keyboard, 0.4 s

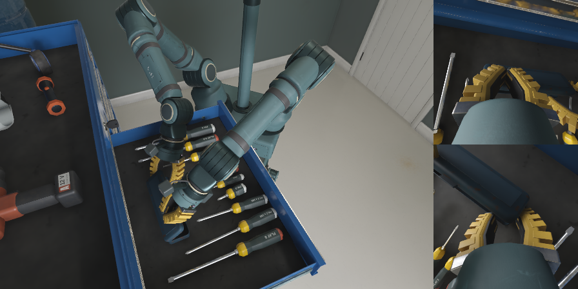R -148 680 453, -21 84 -51, -92 0 38, 33. L -117 632 316, -62 74 -25, -38 0 92, 0. Camera 1866, 0 76 65, 100 0 0

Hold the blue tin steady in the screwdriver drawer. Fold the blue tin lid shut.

R> d2 f13 w6 x2 L> d3 f3 w2
